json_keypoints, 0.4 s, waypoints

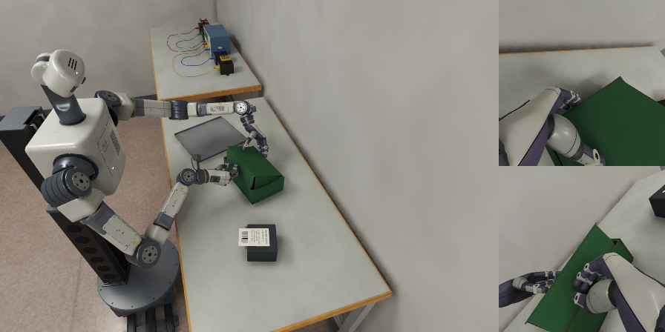R 565 89 922, 53 81 -24, 81 -57 -13, 7, tips 15 36 124, 24 59 126, 6 58 125, -10 40 66, -22 39 60. L 679 181 915, -29 -75 -60, -90 -1 44, 96, tips 19 11 123, 21 -104 125, 4 -104 125, -13 -105 121, -27 -102 104. Base. Camera 538 -845 1807, 8 72 -69, 99 -11 0
{"right": {"points": [501.0, -8.8, 950.9, 554.1, 96.3, 923.9, 575.8, 81.0, 920.4], "thumb": [15.3, 36.5, 124.1], "index": [23.7, 58.9, 125.6], "middle": [6.3, 57.6, 125.4], "ring": [-9.9, 40.2, 65.9], "little": [-21.6, 38.8, 59.7]}, "left": {"points": [713.9, 270.0, 987.2, 627.1, 180.3, 940.6, 731.3, 181.0, 889.6], "thumb": [18.6, 11.2, 123.3], "index": [21.3, -104.0, 124.7], "middle": [3.8, -104.3, 125.4], "ring": [-12.9, -105.1, 121.4], "little": [-27.4, -101.7, 103.7]}, "base": [0.0, 0.0, 0.000]}

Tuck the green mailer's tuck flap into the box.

{"right": {"points": [463.4, -27.3, 971.7, 516.4, 78.0, 945.3, 538.5, 62.5, 941.8], "thumb": [15.4, 36.3, 124.1], "index": [24.2, 58.9, 125.6], "middle": [6.3, 57.9, 125.3], "ring": [-10.0, 40.2, 66.0], "little": [-21.4, 38.8, 59.7]}, "left": {"points": [685.3, 269.8, 979.1, 616.8, 173.6, 917.2, 729.0, 182.0, 888.8], "thumb": [9.9, 7.3, 122.6], "index": [21.2, -104.0, 125.4], "middle": [4.0, -102.0, 125.9], "ring": [-12.8, -104.5, 121.6], "little": [-27.6, -103.4, 103.5]}, "base": [0.0, -0.1, 0.000]}
